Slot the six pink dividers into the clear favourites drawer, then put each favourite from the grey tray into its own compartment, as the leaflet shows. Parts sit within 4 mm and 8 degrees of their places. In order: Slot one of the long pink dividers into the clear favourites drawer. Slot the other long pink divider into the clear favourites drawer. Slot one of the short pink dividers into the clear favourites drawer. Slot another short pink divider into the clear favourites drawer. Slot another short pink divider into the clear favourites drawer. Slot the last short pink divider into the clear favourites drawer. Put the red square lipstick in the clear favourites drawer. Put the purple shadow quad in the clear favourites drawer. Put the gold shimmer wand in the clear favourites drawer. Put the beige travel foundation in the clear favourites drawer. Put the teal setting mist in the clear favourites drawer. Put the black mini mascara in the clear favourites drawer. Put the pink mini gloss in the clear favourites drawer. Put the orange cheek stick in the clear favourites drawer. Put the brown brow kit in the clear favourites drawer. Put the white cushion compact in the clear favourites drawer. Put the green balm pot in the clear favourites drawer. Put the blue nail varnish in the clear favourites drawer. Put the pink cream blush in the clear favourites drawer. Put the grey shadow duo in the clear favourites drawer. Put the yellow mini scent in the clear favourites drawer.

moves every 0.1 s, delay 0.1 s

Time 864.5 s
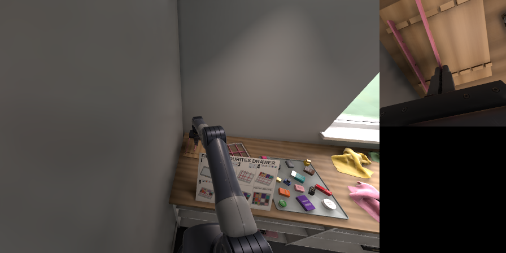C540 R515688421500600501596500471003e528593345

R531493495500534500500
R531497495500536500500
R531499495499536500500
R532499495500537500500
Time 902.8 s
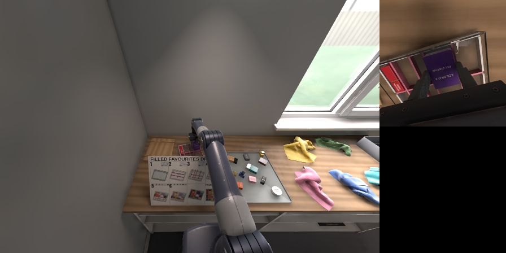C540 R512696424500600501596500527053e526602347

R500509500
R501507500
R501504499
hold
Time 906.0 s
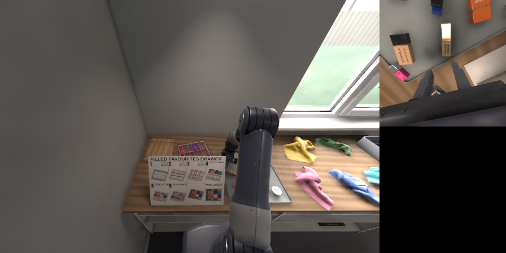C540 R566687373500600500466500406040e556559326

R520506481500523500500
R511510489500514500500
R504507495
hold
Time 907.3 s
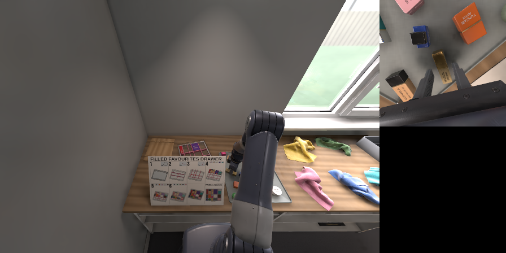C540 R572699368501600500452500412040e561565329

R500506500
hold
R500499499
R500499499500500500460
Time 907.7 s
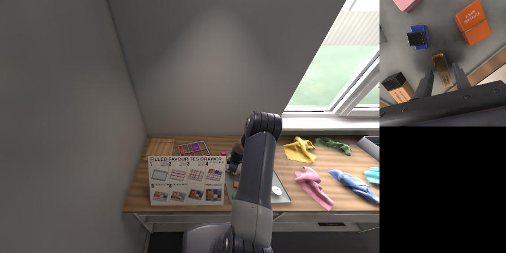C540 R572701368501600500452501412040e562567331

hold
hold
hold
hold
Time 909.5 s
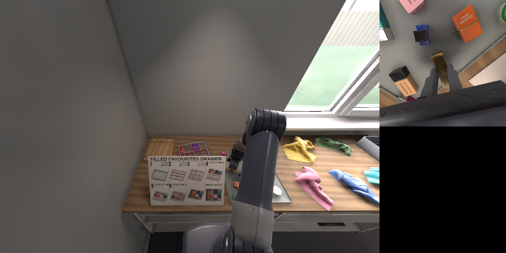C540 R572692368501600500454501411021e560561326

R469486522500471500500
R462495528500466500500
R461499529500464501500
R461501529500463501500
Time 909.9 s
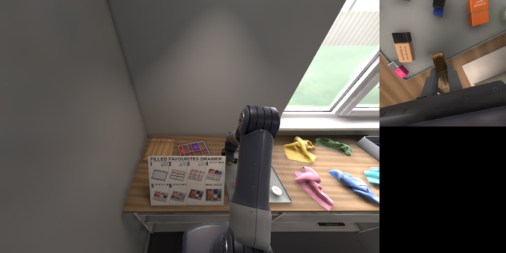C540 R560685377501600500490501400021e552559326

R461501529500463500500
R462501528500463500500
R461501528500463501500
R462501528501464501500
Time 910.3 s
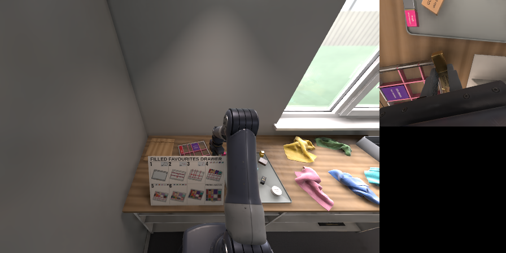C540 R541686391501600500552499414021e540567334

R462501529501463501500
R462500529500463500500
R461500528500463500500
R461501528501463501500
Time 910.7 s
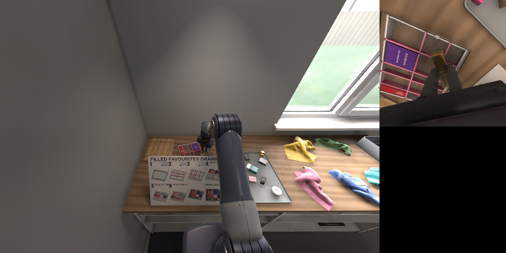C540 R525686403501600500586499449021e533574338

R462501528501463501500
R463501528501464501500
R467501525501468500500
R477506517501477500500
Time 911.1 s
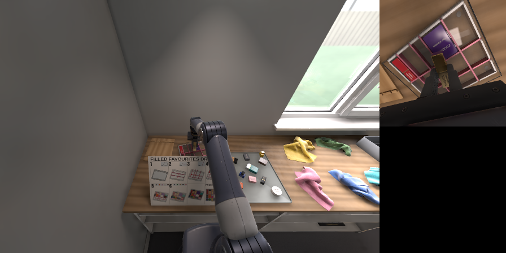C540 R508687415500600500600500503021e524588343

R487510509500487500500
R495507504500494501500
hold
hold
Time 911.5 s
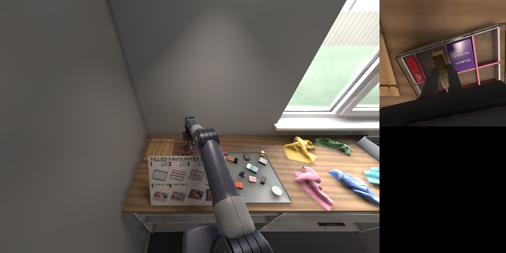C540 R501691421500600500596500527021e520598345

hold
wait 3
R502498499
hold
hold
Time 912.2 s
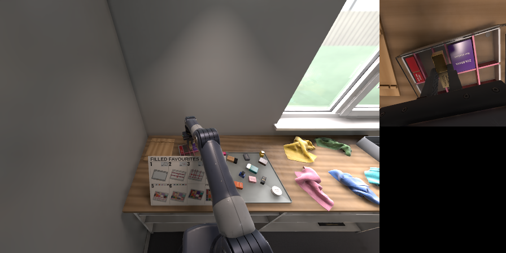C540 R501690421500600500596500527021e520598345

hold
R501507499
R501515499501501499500
R501516499
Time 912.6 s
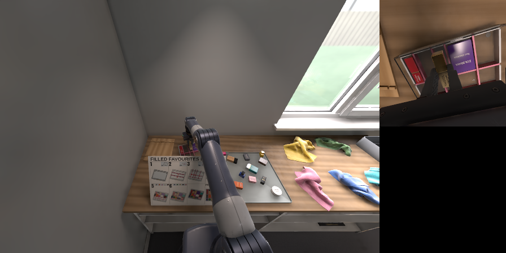C540 R501694421500600501596499526021e520600345

R500513499
R500512500
R501511499
R501506499
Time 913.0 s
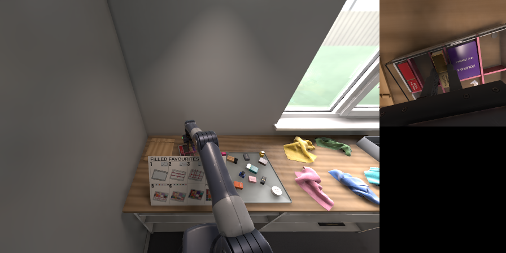C540 R501699421501600501596499526021e520603346

hold
hold
R500500499500500500510
R500500499500500500503
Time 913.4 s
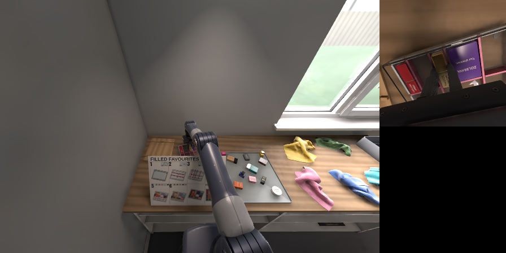C540 R501700421501600501596499526024e520604346

R501498499
R501490499
R501480499
R501475499
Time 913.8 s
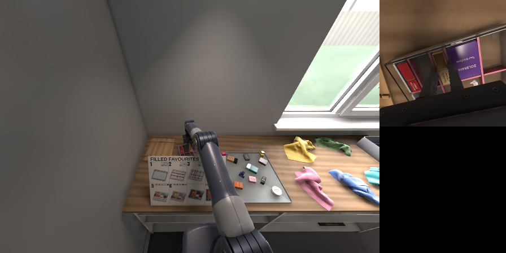C540 R501697421501600501596499526024e520603346

R503474498500502500500
R513476495500510500500
R525481490500520501530
R537489487500530501500
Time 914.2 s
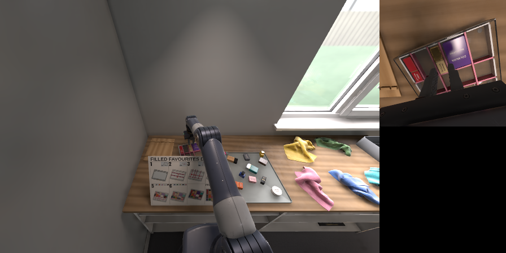C540 R505687419501600501599499516024e521594344

R543496485500535500500
R547500483500537500500
R547500483500538500500
R546500483499538500500
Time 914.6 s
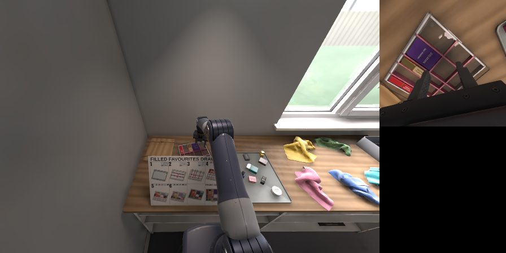C540 R526686412501600501590500456054e533581341

R546500484499537500500
R547500483500537500500
R546500483500537500500
R546500483500538500500
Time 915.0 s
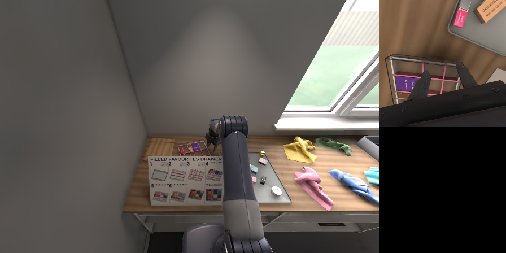C540 R546686406500600501552500414054e544575339

R546500484500537500500
R546500484500537500500
R545500483500537500500
R544500483500536500500
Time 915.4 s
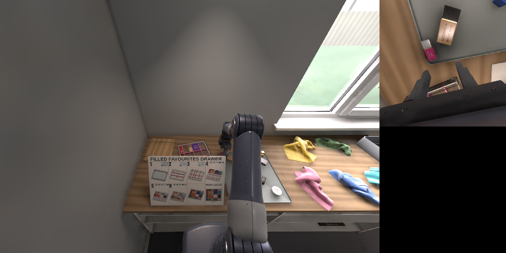C540 R567686399500600501497501400054e555572336

R541501485500534500500
R530505489500524499500
R517510493500514499500
R507507496
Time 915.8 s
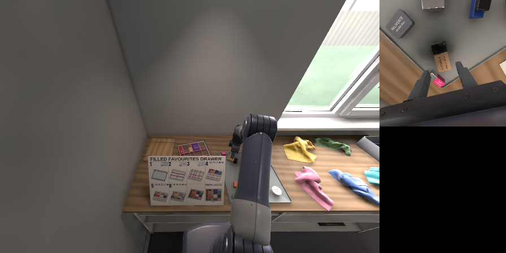C540 R580689395501600501460501408054e563573334

R502502498
R500499499500500500500
hold
R499501499
R499507499
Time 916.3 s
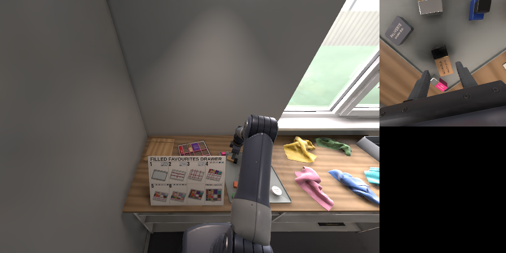C540 R581690394501600501459501409054e563573334

R500514500
R500518500
R500518499500500500500
R500514499
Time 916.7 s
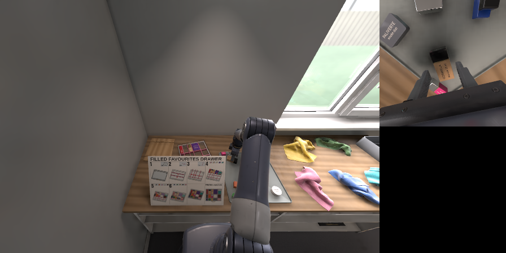C540 R580697394501600500459501409054e564578337

R500511499
R500506499500500500500
hold
hold
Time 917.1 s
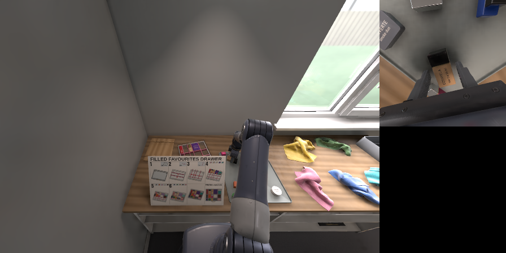C540 R580701394501600500459500409054e564581338

R500499500500500500460
R500499500500500500460
R500499499500500500460
R500499499500500500460
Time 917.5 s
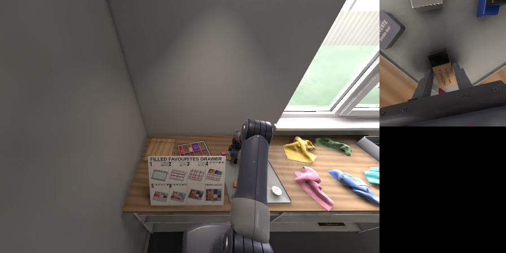C540 R580701395501600500459500409038e564581338

R500499499500500500464
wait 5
R499499499
hold
hold
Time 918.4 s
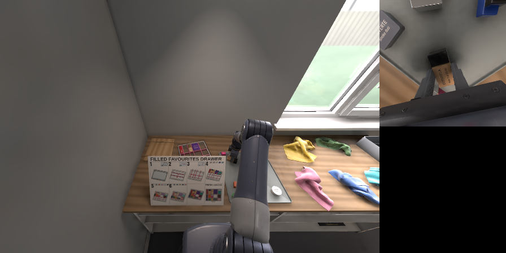C540 R580701394501600500459500409035e564581338

hold
R500488499
R500476499
R498468500500498500500
R493465501500495500500
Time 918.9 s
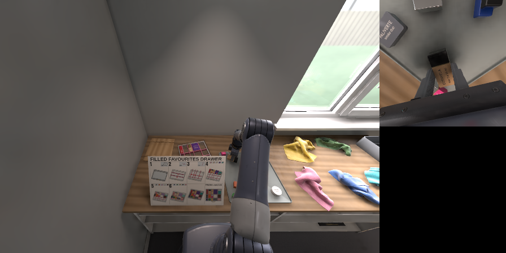C540 R580696394501600500459500409035e563577336

R478473506500484500500
R463485510500473500500
R453494512500466500500
R452499513500465500500
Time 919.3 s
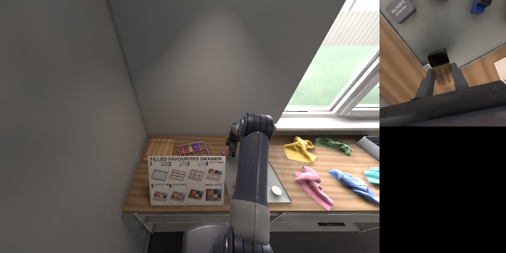C540 R571685397501600500482500402035e557571334

R451501513500464501500
R452501512500464501500
R452500512501464500500
R451501513501464500500
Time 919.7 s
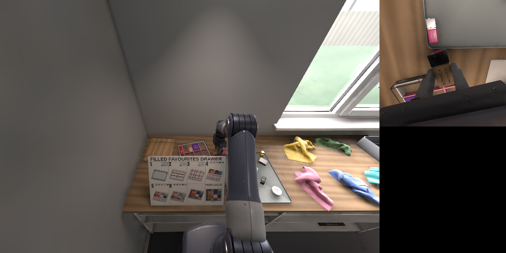C540 R549685403501600500536500407035e546573337

R452501513500465501500
R452501513500464501500
R451501513500464500500
R452500513500464500500
